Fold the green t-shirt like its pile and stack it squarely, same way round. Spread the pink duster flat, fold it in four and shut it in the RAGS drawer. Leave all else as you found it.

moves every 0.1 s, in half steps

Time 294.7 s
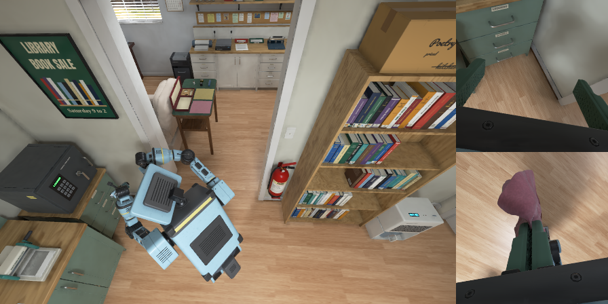C549 R351796461503599513570489571003e422762470 L287807434441565547562500578109e327836369

B503496458
B504495449
B504495441
B505494435
B505493429
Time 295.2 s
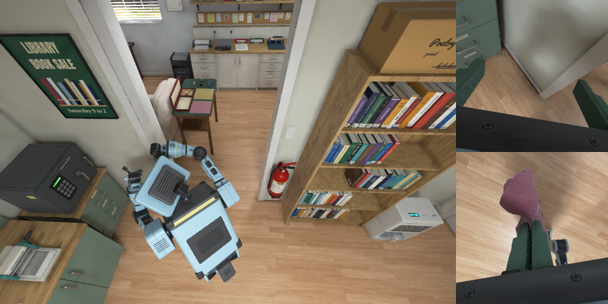C549 R374797482505599512583489555003e446762476 L306807468451566558576500564109e332836396

B505493425
B506493423
B506493423
B506492424
B505493427
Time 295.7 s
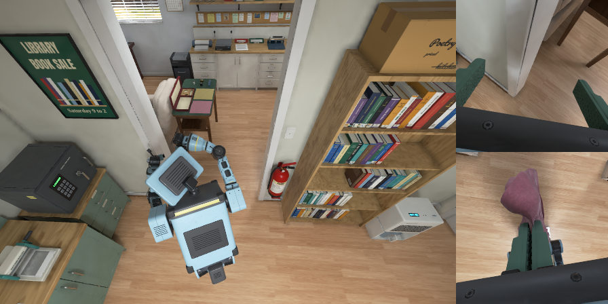C549 R414797504508599510595489529003e481762477 L345807510470566569592500540109e349836433

B505493431
B504494437
B504495446
B504496455
B503497464
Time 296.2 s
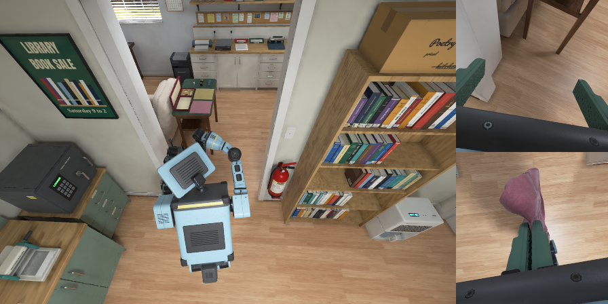C549 R449797511510599508599490507003e508762471 L383807533486566574598500518109e369836458

B502497474
B501498485
B501499495
B505500500
B511499501
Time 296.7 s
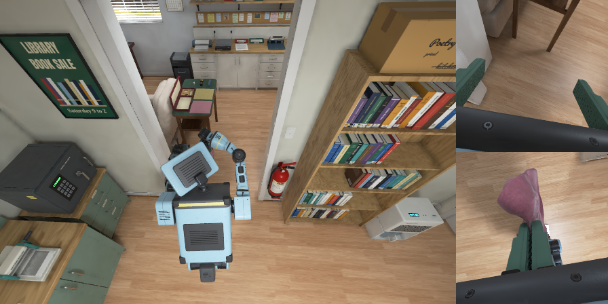C549 R457796512510599507599489501003e513762469 L392806537490565575599500513109e374836463

B519497501
B526495502
B532494502
B537494502
B543493503
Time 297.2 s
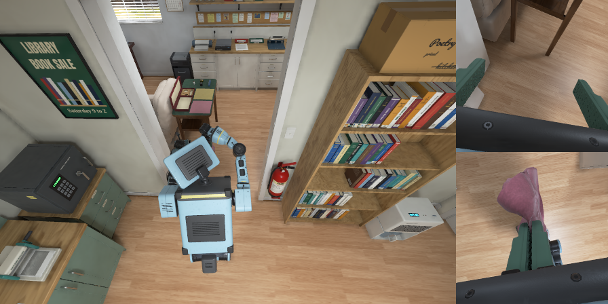C549 R458796527510599507599489502003e515762484 L393806552490565575599500513109e376836478

B549492503
B553491503
B558491503
B561490504
B564489504
